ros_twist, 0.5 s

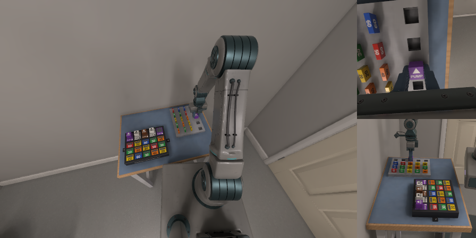R 510 -3 37, 0 0 -100, 19 -98 0, 27. Camera -3 147 710, 59 -3 -81, -5 -100 0

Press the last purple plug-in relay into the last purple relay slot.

twist: {linear: {x: -0.020, y: 0.047, z: 0.127}, angular: {x: 0.00, y: 0.00, z: 0.00}}
gripper: {position: 0.000}
